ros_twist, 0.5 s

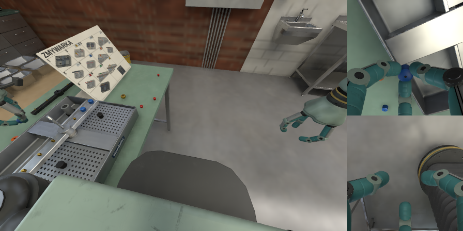R 411 -381 103, 0 0 -100, -87 50 0, 48, tips 0 -32 147, 28 16 147, -28 16 147. L 240 631 129, 0 2 -100, 9 -100 -2, 14, tips 0 15 146, 13 -7 146, -13 -8 146. Base. Camera 98 16 473, 62 12 -78, 20 -98 0

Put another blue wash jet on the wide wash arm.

right_twist: {linear: {x: 0.000, y: -0.001, z: 0.000}, angular: {x: 0.00, y: 0.00, z: 0.00}}
right_gripper: {position: 0.048}
right_thumb: {thumb_x: 0.000, thumb_y: 0.000, thumb_z: 0.000}
right_index: {index_x: 0.000, index_y: 0.000, index_z: 0.000}
right_middle: {middle_x: 0.000, middle_y: 0.000, middle_z: 0.000}
left_twist: {linear: {x: 0.074, y: -0.206, z: 0.051}, angular: {x: 0.00, y: 0.00, z: -0.44}}
left_gripper: {position: 0.000}
left_thumb: {thumb_x: 0.000, thumb_y: 0.000, thumb_z: 0.000}
left_index: {index_x: 0.000, index_y: 0.000, index_z: 0.000}
left_middle: {middle_x: 0.000, middle_y: 0.000, middle_z: 0.000}
cmd_vel: {linear: {x: 0.000, y: 0.000}, angular: {z: 0.000}}
